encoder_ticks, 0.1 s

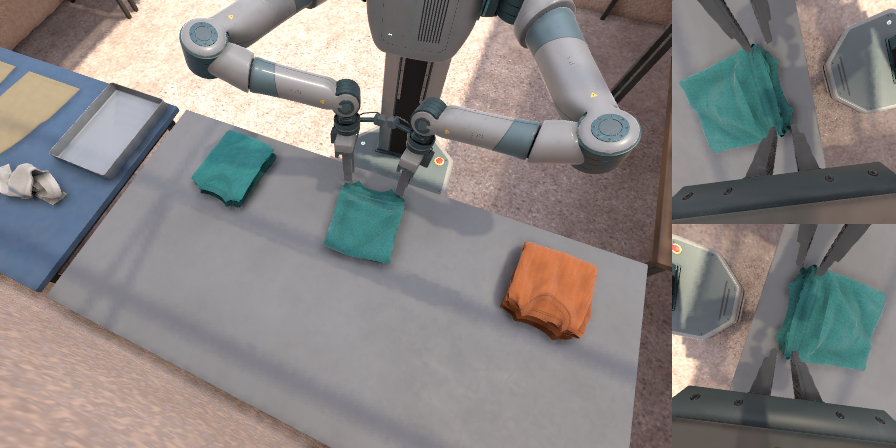R joints 95 29 -113 132 66 -71 11, 472 -84 70, 20 7 -98, 97 12 21, 25. L joints 89 31 -105 131 66 -76 5, 475 80 71, 20 -9 -98, -96 16 -21, 26. Torso joints 698. Base. Camera 1010 111 979, -37 -18 -91, -32 95 -6
3125,2378,768,3547,2799,1237,2169,25,3060,2397,849,3540,2796,1179,2104,26,698,0,0,2048

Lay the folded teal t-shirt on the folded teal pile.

3136,2392,757,3530,2823,1268,2055,30,3071,2413,839,3526,2818,1208,1989,30,698,0,0,2048
